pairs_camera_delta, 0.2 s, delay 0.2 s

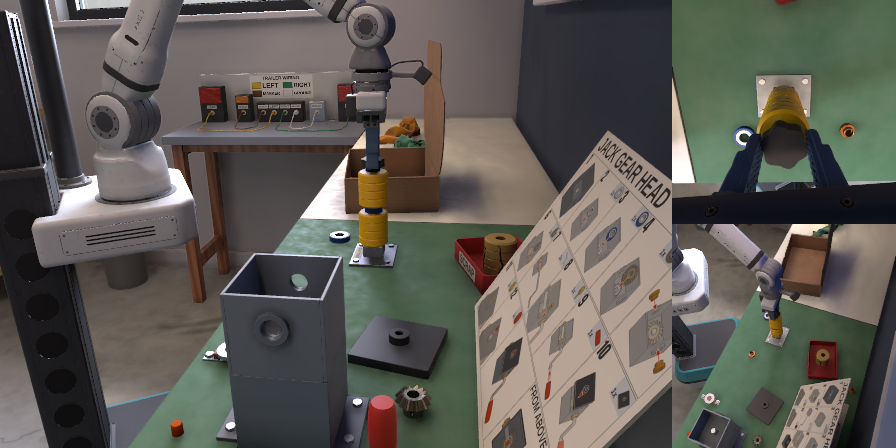R 67 -117 989, 4 94 34, -11 34 -93, 39. Camera 421, -4 -94 -34

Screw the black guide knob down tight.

position x=+0 y=+0 z=+0 rotation rx=-0.1 ry=-0.4 rz=-0.3 grip=+10
